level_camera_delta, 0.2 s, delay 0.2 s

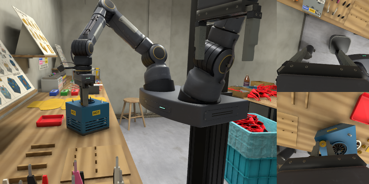R -225 195 851, 0 100 1, -54 0 84, 22. L 171 -6 436, 0 100 0, -47 0 88, 110. Base. Camera 337, 0 17 99, 100 -2 0

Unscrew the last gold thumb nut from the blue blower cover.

R499501498499399500488 L500500500 B500500500
